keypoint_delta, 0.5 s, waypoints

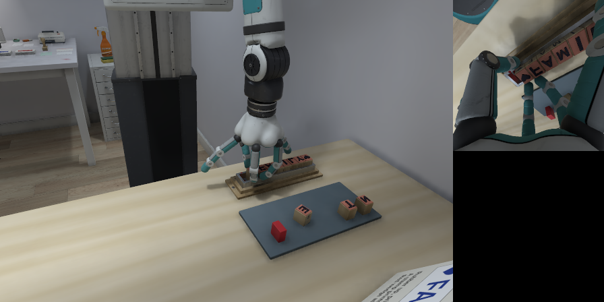R 82 394 556, 1 100 -1, 40 -1 -92, 33, tips 0 -36 147, 111 -36 130, 12 14 147, -11 15 147, -111 -36 130. Camera 441, 2 52 85, 100 -4 0

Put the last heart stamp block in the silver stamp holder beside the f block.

R502479491499500504502500496t500500500i500500500m500506502r500501499l500500500
